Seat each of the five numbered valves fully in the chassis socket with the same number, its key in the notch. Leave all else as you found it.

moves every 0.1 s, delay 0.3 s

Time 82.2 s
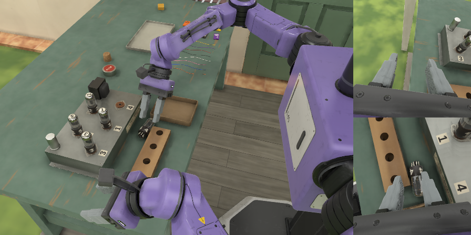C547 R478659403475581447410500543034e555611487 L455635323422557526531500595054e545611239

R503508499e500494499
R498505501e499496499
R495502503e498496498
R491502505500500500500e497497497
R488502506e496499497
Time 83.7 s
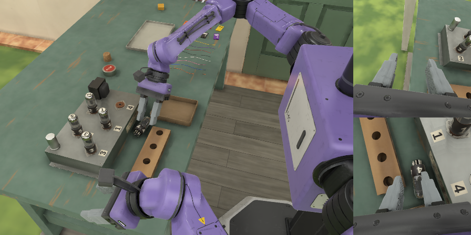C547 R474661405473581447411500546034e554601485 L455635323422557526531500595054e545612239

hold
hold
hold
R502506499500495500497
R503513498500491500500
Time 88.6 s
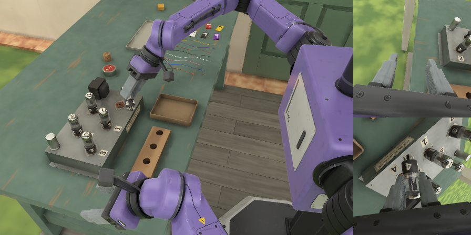C547 R461644416444579475457447427027e555596484 L455635323422557526531500595054e545612239

R494498504512484512500
R494497504513484513500
R494498504513484513500
R493498503512484513500
R494499503512483512500
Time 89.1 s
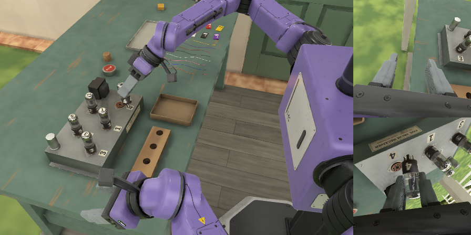C547 R458643418436573475487458410027e556598486 L455635323422557526531500595054e545611239

R494500503512483512500
R494501504512484512500
R494502503512484512500e505510505
R494502503512485512500
R495502502510487511500
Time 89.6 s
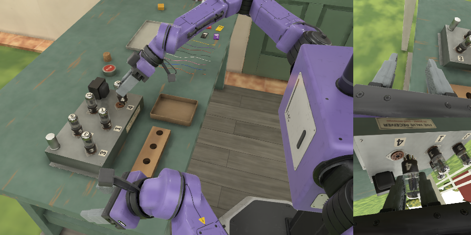C547 R455643419430565471517477404027e559600488 L455635323422557526531500595054e545611239

R496502502508490508500
R498501501505494505500
hold
hold
hold
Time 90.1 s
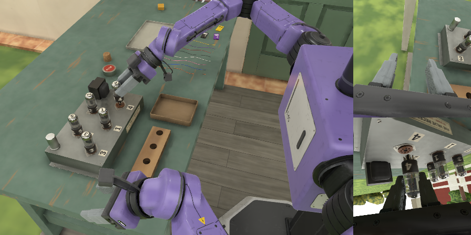C547 R453644420426558466540497408027e560604489 L455635323422557526531500595054e545612239

R500504500
R501507501500501500500
R501509501
R501508500
R500508500
R500509500
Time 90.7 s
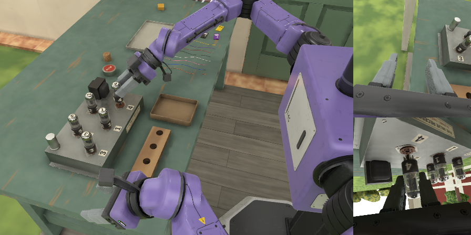C547 R452645420425557466542500409027e560604489 L455635323422557526531500595054e545612239

R500507500
R500506500500501499500
hold
hold
hold
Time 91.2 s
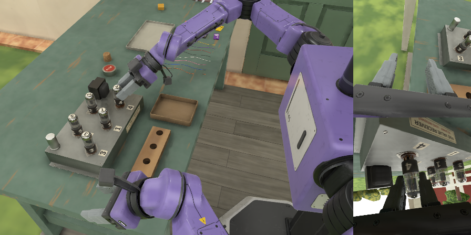C547 R453647420425556466541500409027e560605489 L455635323422557526531500595054e545611239

R500510500501500497500
R500515500502500496500
R500520500502500495500
R500523501502501495500
R500522501501501494500
hold
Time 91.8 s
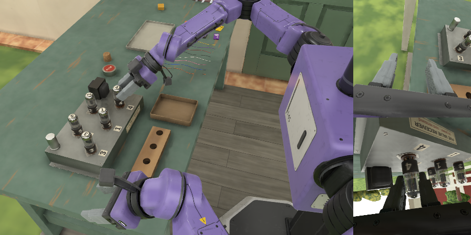C547 R452648420425557466541501409027e560605489 L455635322422557526531500595054e545612239

R501518501
R501517501
R500510501501501497500
R500503501500500499500
R500500500
R500498500500501500500
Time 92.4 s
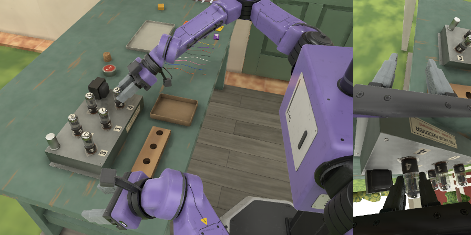C547 R452650420425558466541501409027e559605489 L456635322422557526531500595054e545612239

R500497500500501500500
hold
hold
hold
R500497500500500501527
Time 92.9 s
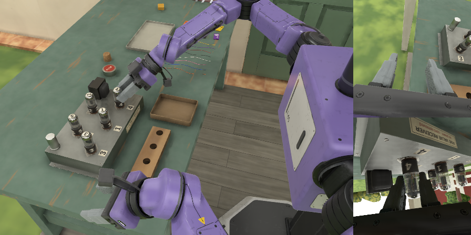C547 R452650420426558466541500409027e560605489 L455635323422557526531500595054e545612239

hold
R501500501500501500500
hold
R501500501
R503497501
R509489504
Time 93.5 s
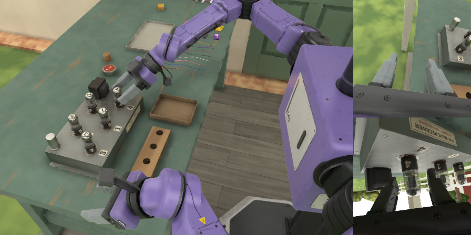C547 R452649420425557466541500409054e560605489 L455635323422557526531500595054e545611239

R516479507
R523469511e527497513
R528462513
R529461513
R527463511
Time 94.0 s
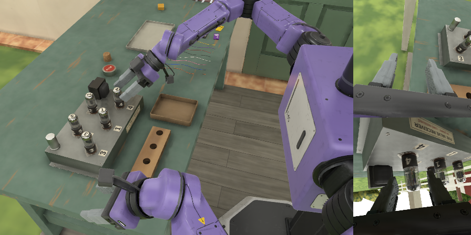C547 R455646422425557467541500409054e563604491 L455635323422557526531500595054e545612239

R522469509
R516475507
R510483505
R505491502
hold
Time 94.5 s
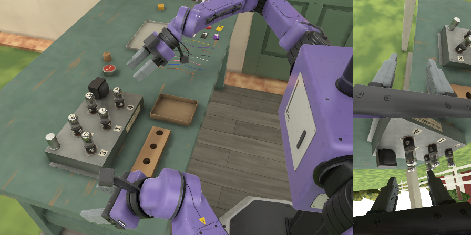C547 R467629427425557467541500409054e575603495 L455635323422557526531500595054e545612239

hold
R500500500
hold
hold
hold
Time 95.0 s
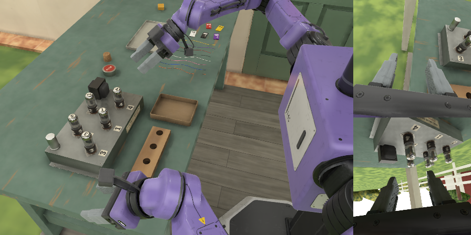C547 R469625428425557467541500409054e578602496 L455635323422557526531500595054e545612239

hold
hold
hold
hold
hold
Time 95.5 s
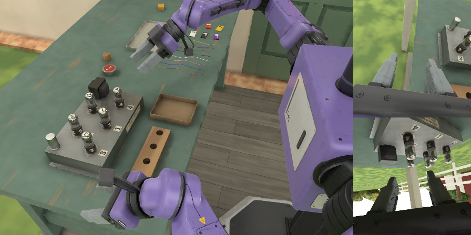C547 R469625428425557467541500409054e578602496 L455635323422557526531500595054e545612239

done
